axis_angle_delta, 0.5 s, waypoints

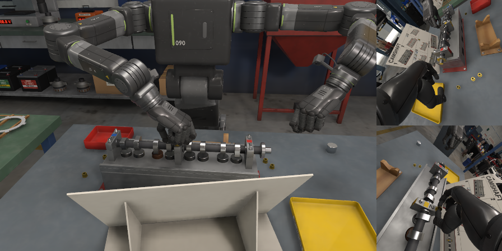R 474 9 161, 0 0 -100, 10 99 0, 2, tips 18 34 106, 20 57 108, 7 45 62, -10 42 56, -22 42 51. L 404 357 181, 0 0 -100, -51 86 0, 12, tips 17 -28 106, 17 -66 108, 6 -44 74, -10 -41 66, -21 -39 59. Base. Camera 1079 128 582, -86 -13 -50, -13 99 -2

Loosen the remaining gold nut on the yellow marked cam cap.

right position: -0.1 0.2 0.0; rotation: -0.01 0.01 1.00 59.8; gripper: 0.0; thumb: 0.1 1.1 -0.5; index: 0.1 -1.1 -0.6; middle: 0.0 0.0 0.0; ring: 0.0 0.0 0.0; little: 0.1 -0.1 0.1
left position: 0.0 0.1 0.0; rotation: -0.45 0.87 -0.18 0.1; gripper: 1.1; thumb: 0.0 0.0 0.0; index: 0.0 0.0 0.0; middle: 0.0 0.0 0.0; ring: 0.0 0.0 0.0; little: 0.0 0.0 -0.1
base: 0.0 0.0 0.0
